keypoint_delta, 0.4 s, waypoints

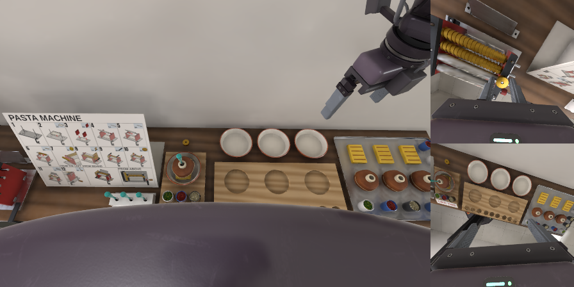R 278 333 259, 0 100 0, 94 0 34, 110. L -728 626 196, -1 100 0, 95 1 32, 32. Base. Head 0 63. Camera 771, 0 89 45, 100 0 0

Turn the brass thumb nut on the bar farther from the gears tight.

R500500500 L500500500463499501538500499 B500500500
